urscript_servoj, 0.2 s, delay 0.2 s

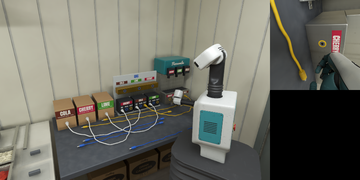R joints 4 58 79 3 -65 20, 377 -739 44, -35 -64 -69, 88 -48 -1, 11, tips 18 28 106, 17 66 108, 6 43 74, -10 40 66, -22 39 60. Torso joints 298. Base. Camera -53 824 753, 49 -80 -35, -86 -52 0
servoj([0.0619, 1.0122, 1.3825, 0.0447, -1.1258, 0.3441])
rq_move(226)
set_thumb([0.018, 0.028, 0.106])
set_index([0.017, 0.066, 0.108])
set_middle([0.006, 0.043, 0.074])
set_ring([-0.010, 0.040, 0.066])
set_little([-0.022, 0.039, 0.060])
set_torso([0.298])
set_base([0.000, 0.000, 0.0000])

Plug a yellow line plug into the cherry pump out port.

servoj([0.0628, 1.0214, 1.3620, 0.0591, -1.0933, 0.3311])
rq_move(225)
set_thumb([0.017, 0.028, 0.107])
set_index([0.018, 0.066, 0.108])
set_middle([0.006, 0.043, 0.075])
set_ring([-0.010, 0.040, 0.067])
set_little([-0.021, 0.039, 0.060])
set_base([0.000, 0.000, 0.0002])
